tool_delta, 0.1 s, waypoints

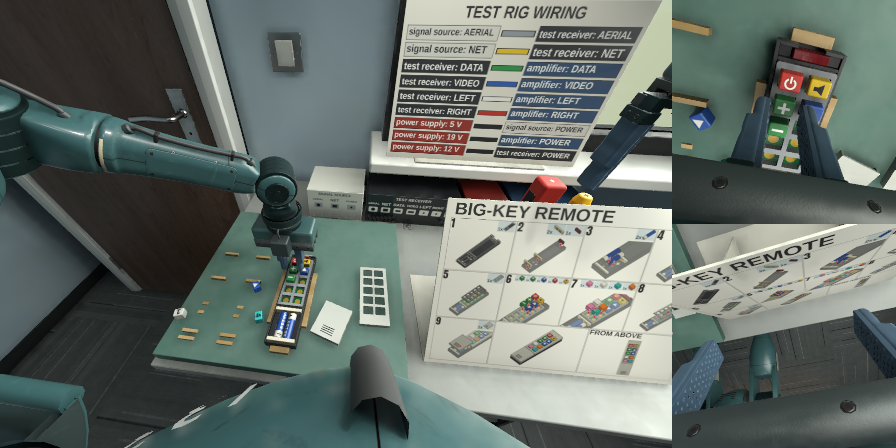R 346 149 228, -1 100 1, 99 1 -12, 110. L -93 422 325, 0 100 0, 99 0 -12, 24. Base. Camera 496, 0 68 73, 100 0 0

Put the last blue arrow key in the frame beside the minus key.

R500500500499499500500 L500500479 B500500500
